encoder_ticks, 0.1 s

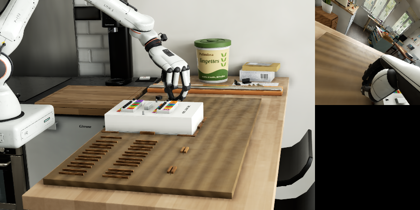R joints -36 26 100 -62 53 79, 632 284 81, 0 0 -100, 91 -42 1, 17, tips 21 45 176, 34 82 178, 8 84 177, -14 58 81, -31 59 73. Torso joints 582. Base. Camera 1034 -1576 544, -24 94 -25, 97 24 -4
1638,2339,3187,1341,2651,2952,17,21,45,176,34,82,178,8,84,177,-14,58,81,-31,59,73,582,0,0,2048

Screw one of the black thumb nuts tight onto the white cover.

1675,2262,3253,1411,2513,2795,2,23,60,172,32,75,176,8,77,175,-14,60,80,-30,59,73,582,0,0,2048
